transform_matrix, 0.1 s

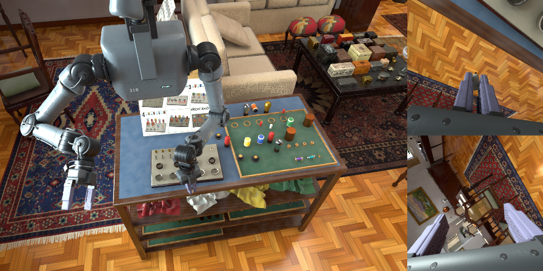R 525 -291 1146, 85 -22 -47, -37 38 -85, 94. L 396 116 920, 23 8 -97, -32 95 0, 13. Base. Camera 1050 46 2030, -65 12 -75, 18 98 0
right matrix: -0.365 -0.370 0.854 0.525 -0.899 0.379 -0.220 -0.291 -0.242 -0.848 -0.471 1.146; gripper: 0.094
left matrix: -0.919 -0.320 0.230 0.396 -0.310 0.947 0.080 0.116 -0.243 0.003 -0.970 0.920; gripper: 0.013
base: 0.000 0.000 0.000

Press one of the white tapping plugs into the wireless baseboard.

right matrix: -0.365 -0.370 0.855 0.525 -0.899 0.379 -0.219 -0.291 -0.243 -0.848 -0.471 1.146
left matrix: -0.927 -0.302 0.224 0.356 -0.294 0.953 0.071 0.080 -0.235 0.000 -0.972 0.920; gripper: 0.009
